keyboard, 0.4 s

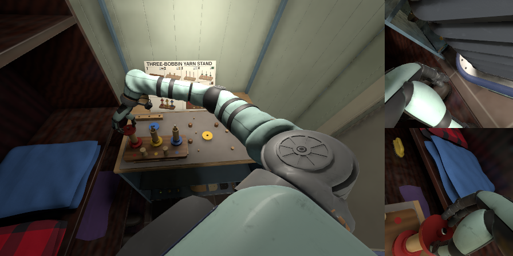R -261 443 356, 0 100 0, -82 0 -58, 35, tips 13 15 105, 20 63 106, 5 61 105. L -211 970 -207, 4 96 -28, 13 -28 -95, 81, tips 13 10 103, 18 -89 104, 3 -90 105. Base. Head -36 48. Camera 1436, 3 77 63, 100 -3 0

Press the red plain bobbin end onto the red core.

R> d1 f8 x30 thumb 2 16 -4 index -2 -9 -3 middle 0 -8 -3
